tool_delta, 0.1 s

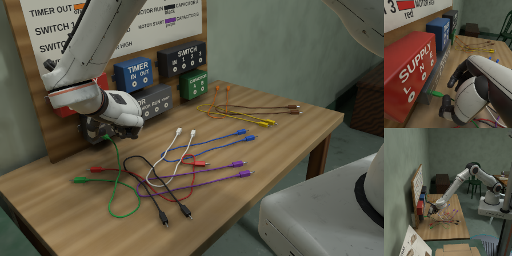R -239 423 763, -35 87 36, 72 0 69, 10, tips 24 44 154, 25 89 156, 9 62 105, -14 57 94, -30 55 84. Base. Camera 497, -2 48 88, 100 4 0

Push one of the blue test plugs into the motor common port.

R498507498498500503499t500501501i500500500m500500500r500500500l500500499 B500500500
